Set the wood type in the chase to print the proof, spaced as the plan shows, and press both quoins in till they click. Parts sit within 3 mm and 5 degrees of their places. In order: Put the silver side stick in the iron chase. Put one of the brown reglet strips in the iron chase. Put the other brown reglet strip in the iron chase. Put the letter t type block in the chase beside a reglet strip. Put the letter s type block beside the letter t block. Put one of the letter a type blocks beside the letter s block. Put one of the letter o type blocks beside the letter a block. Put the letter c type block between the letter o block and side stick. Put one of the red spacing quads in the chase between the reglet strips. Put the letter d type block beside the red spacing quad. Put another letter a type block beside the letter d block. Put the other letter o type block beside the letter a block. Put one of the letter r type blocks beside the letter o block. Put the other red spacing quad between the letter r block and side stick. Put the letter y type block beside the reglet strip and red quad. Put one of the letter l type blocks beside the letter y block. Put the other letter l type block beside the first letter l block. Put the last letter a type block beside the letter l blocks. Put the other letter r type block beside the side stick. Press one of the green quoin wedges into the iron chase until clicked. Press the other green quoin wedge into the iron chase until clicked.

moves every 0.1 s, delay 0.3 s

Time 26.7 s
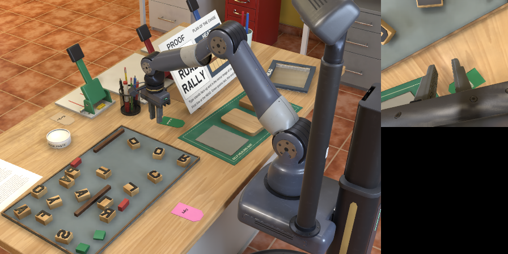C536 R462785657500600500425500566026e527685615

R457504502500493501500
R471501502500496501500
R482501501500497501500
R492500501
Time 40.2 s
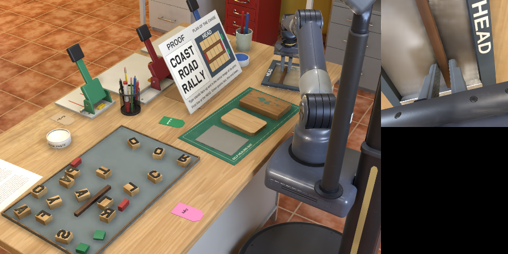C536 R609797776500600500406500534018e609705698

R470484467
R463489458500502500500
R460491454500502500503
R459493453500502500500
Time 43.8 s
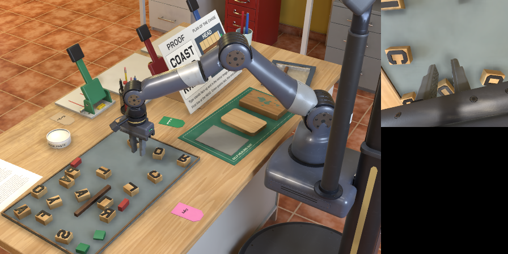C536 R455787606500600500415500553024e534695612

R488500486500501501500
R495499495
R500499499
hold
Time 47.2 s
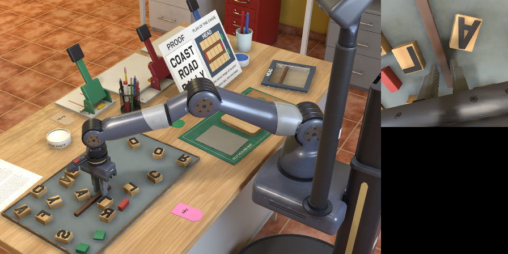C536 R432799574500600500416500555021e512715586

R501499500500500501487
hold
R502498500500500500500
hold
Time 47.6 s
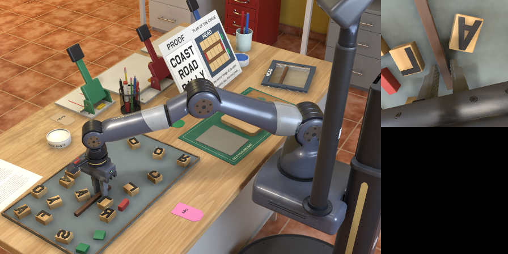C536 R432799574500600500416500555021e512715586

hold
hold
R501499500500500500504
R501498500
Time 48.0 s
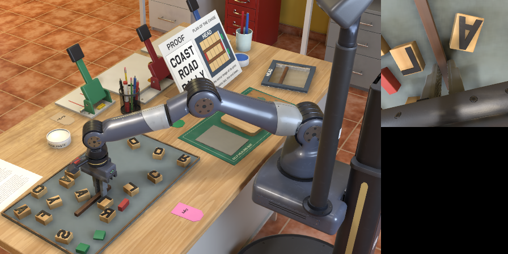C536 R432799574500600500416500555013e512715586

R501493500
R501486501
R502479502
R506474504500502500500
R515472513500507500500
R525472523500512500500
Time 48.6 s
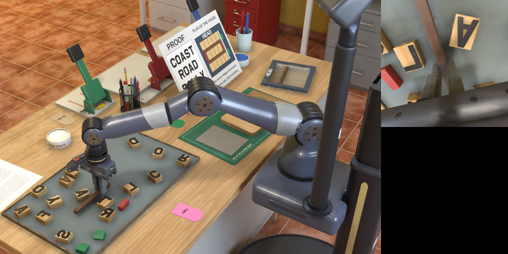C536 R432793574500600500416500555013e513712587

R535473533500516500500
R541475538500518500500
R544476541500520500500
R545479541500520499500
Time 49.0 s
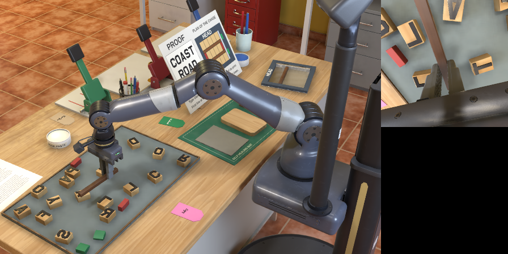C536 R441783583500600500426500568013e521696592

R546483542500521499500
R546486543500521500500
R546489543500520500500
R546491544500520499500
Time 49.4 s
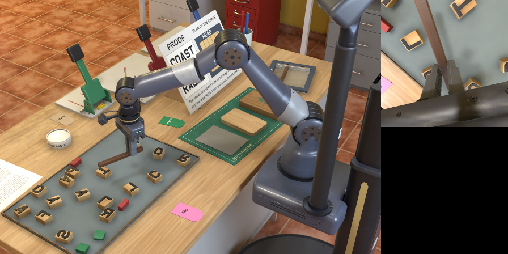C536 R460774601500600500450500587013e537678600

R545493543500520499500
R546494544501521500500
R546495543501520500500
R547496544500520499500
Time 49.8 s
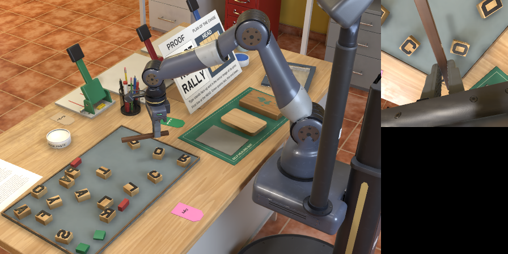C536 R482770623500600499483500599013e552667607

R547496545500520499500
R545497543500520500500
R546498544500521500500
R547499545501521499500
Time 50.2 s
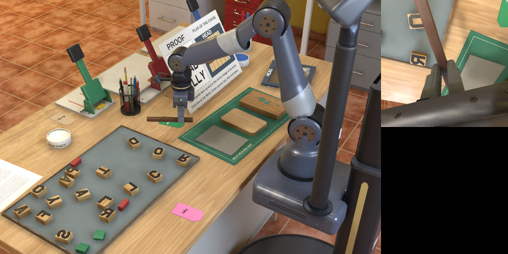C536 R502768642500600500514500599013e565662612

R545499544501520499500
R545499543501519500500
R546500544500520500500
R545501544500520499500
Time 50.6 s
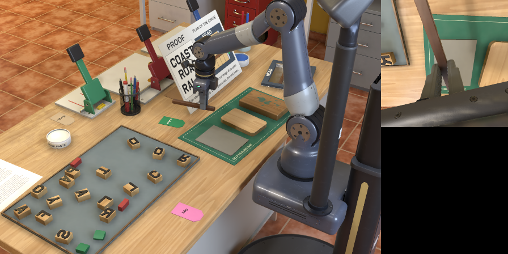C536 R520768659500600500541500591013e575660616

R545502545501520499500
R545503544501520499500
R546504545500521500500
R546505545500520500500
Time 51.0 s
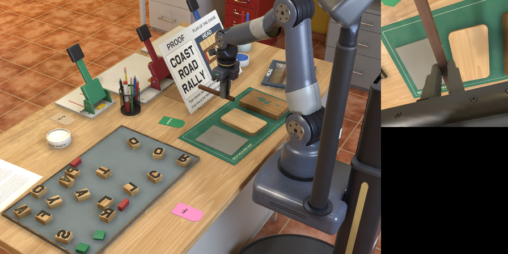C536 R539768678500600500566500575013e580660622

R546507545501520499500
R545507544501520499500
R544508544501520500500
R544510544500521500500
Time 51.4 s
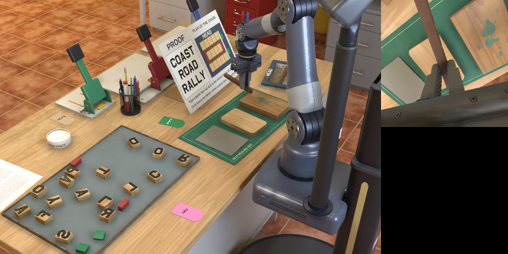C536 R562771700500600500588500547013e584663632

R544512544500521499500
R544513544501520499500
R544514544501520500500
R544515543501520500500
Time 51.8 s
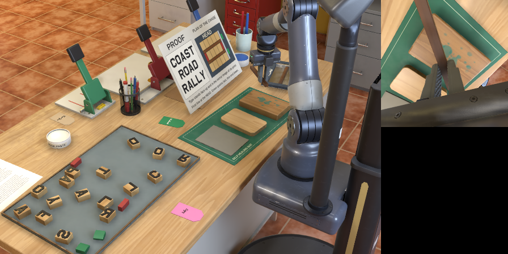C536 R579775716500600499598500521013e590669646

R543517542500520499500
R542519541500520499500
R537518536501518500500
R530515529501514500500
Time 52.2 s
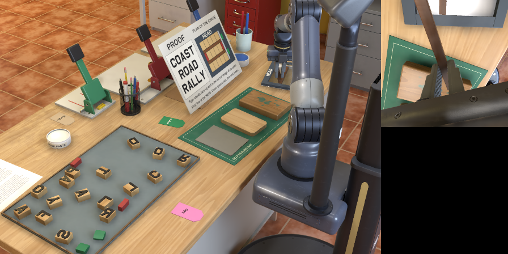C536 R598782735500600499600500491013e598680662

R520510519501510500500
R512507512501506500500
R505502505
hold
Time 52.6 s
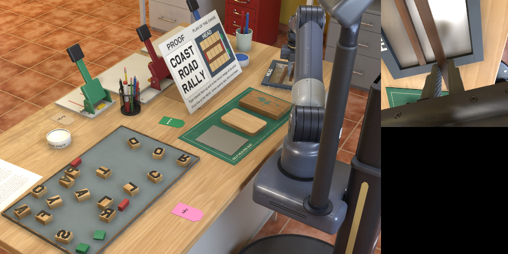C536 R612789748500600499595500469013e604693672

hold
hold
R503501504500501500500
R506503508
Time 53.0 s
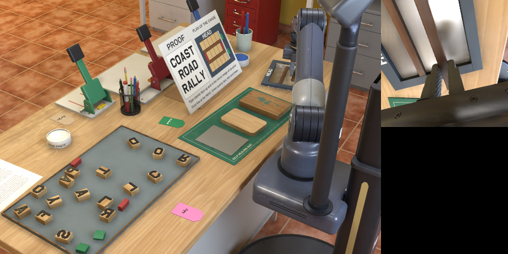C536 R613790749500600500594500467013e605694673

R506505508
R504504506
R503504504
R502505502
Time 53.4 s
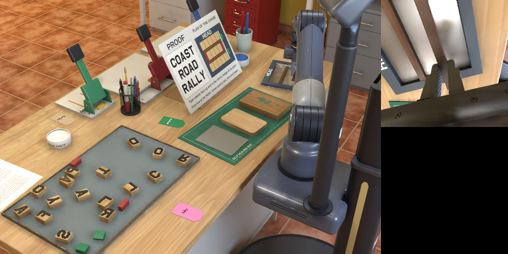C536 R615791752500600500594500466013e606697675

R501507500
R500508499
R500510499
R500511499
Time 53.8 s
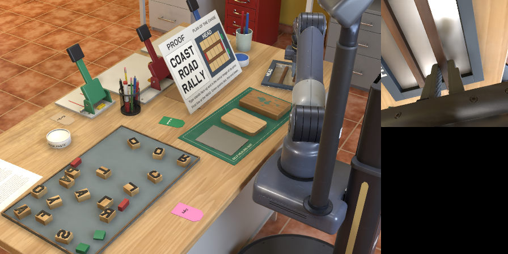C536 R616794754500600500594500466013e607700677

R500509499
R499506499
R499504498
R499503498
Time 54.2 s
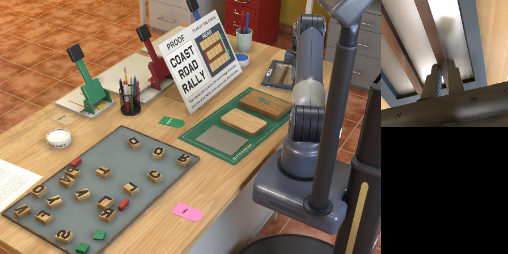C536 R616799754500600500594500466013e607702678

hold
hold
hold
R500499499500500500510
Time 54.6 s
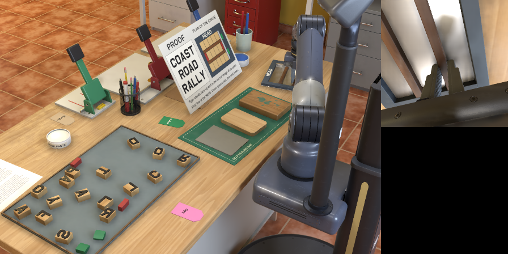C536 R616800753500600500594500466013e607702678

R500499499500500500505
hold
hold
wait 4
R500493499
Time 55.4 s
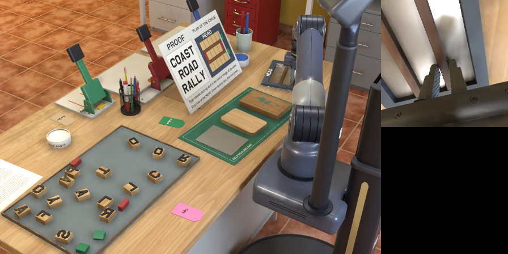C536 R616800753500600500594500466018e607702678

R499487498
R495481495
R489477491500500500503
R478478481500501500500
R466480471500502500500
R458484465500502500503
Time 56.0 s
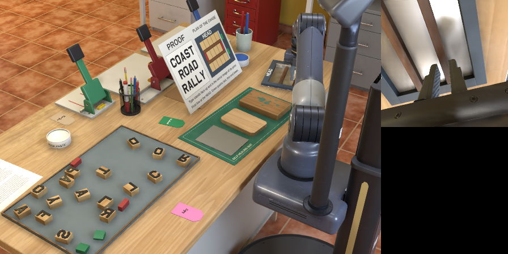C536 R614793751500600500594500466021e605697675

R455488462500502500506
R453491460
R452493459500502500504
R453494460
